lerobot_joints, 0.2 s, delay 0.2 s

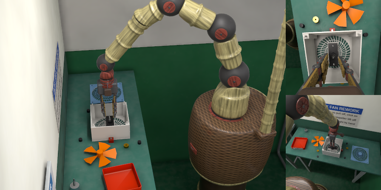R joints 32 20 35 89 1 37 -107, 510 -296 101, 0 1 -100, 96 -27 -1, 33. Torso joints 250. Base. Camera 962 1227 1344, -31 -75 -59, -92 38 0
{"j1.pos": 31.9, "j2.pos": 19.8, "j3.pos": 34.6, "j4.pos": 89.0, "j5.pos": 0.6, "j6.pos": 36.9, "j7.pos": -106.9, "grip.pos": 25, "t1.pos": 249.9, "forward.pos": 0.0, "left.pos": 0.0, "turn_left.pos": 0.0}

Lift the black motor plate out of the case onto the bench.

{"j1.pos": 31.9, "j2.pos": 20.1, "j3.pos": 34.9, "j4.pos": 88.9, "j5.pos": 0.3, "j6.pos": 36.1, "j7.pos": -106.6, "grip.pos": 25, "t1.pos": 249.9, "forward.pos": -0.1, "left.pos": 0.0, "turn_left.pos": 0.0}
